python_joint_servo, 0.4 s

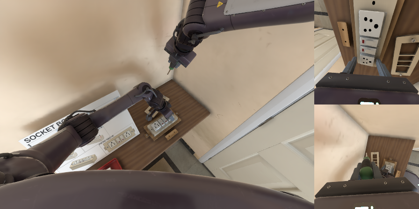R joints 126 13 -133 91 -41 10 -155, 620 -36 368, 43 14 -89, -47 -80 -36, 29. L joints 42 11 -58 61 -57 -31 60, 520 -37 59, 10 -37 -92, 75 64 -17, 59. Torso joints 926. Base. Head 4 57. Camera 128 5 774, 55 4 -84, 7 -100 0
right.servo_j([2.194, 0.219, -2.313, 1.591, -0.720, 0.176, -2.703])
right.gripper.move(0.029)
left.servo_j([0.728, 0.199, -1.019, 1.062, -0.997, -0.533, 1.040])
left.gripper.move(0.059)
torso.move(0.926)
base.move(0.000, 0.000, 0.000)
head.move(0.070, 0.987)

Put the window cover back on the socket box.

right.servo_j([2.193, 0.219, -2.314, 1.591, -0.719, 0.174, -2.703])
right.gripper.move(0.000)
left.servo_j([0.805, 0.248, -1.106, 1.132, -1.021, -0.501, 0.890])
left.gripper.move(0.088)
torso.move(0.927)
